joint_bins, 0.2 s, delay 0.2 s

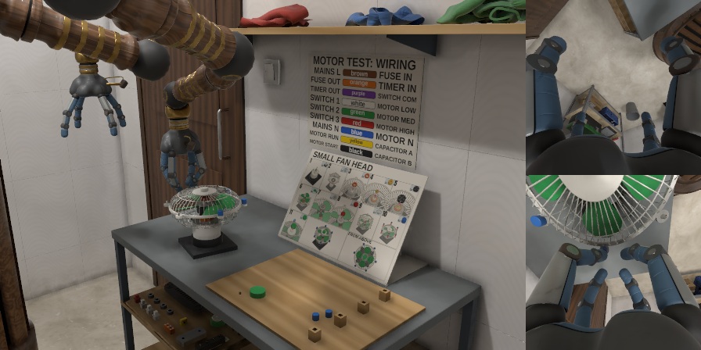R joints -8 74 -101 63 79 -74 -36, 647 221 167, 1 -2 -100, -35 94 -2, 39, tips 0 -29 177, 31 0 179, 0 30 179, -31 0 179. L joints -18 70 87 106 -71 -98 3, 561 561 324, 0 0 -100, 0 -100 0, 195, tips 0 110 179, 110 0 179, 0 -110 179, -110 0 179. Torso joints 537. Base. Camera -330 -930 634, 73 62 -28, 64 -77 -1

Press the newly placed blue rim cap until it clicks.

131 131 129 135 128 124 131 60 128 127 128 128 128 128 128 128 128 128 128 128 128 128 128 129 128 128 128 255 128 128 128 128 128 128 128 128 128 128 128 128 128 128 128 128
